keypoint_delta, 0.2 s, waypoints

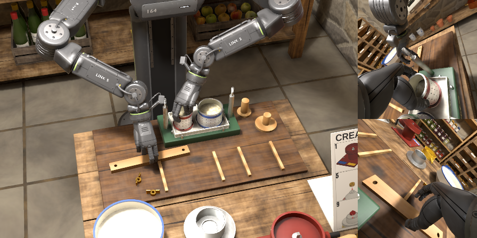R -94 1196 1019, -2 100 7, 30 7 -95, 54, tips 12 7 104, 20 73 106, 5 74 105, -9 34 55, -18 33 50. L 11 1157 1153, 2 100 -1, 60 0 80, 54, tips 13 -8 104, 20 -76 107, 5 -74 105, -8 -35 48, -18 -35 43. Base. Camera 1258, 0 72 70, 100 0 0

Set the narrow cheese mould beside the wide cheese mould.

R500500500499500504501500496t500498500i500500500m500500500r500500500l500500501 L500506500491499488509499512t500478496i499503501m500517497r500500500l501501501 B500500500
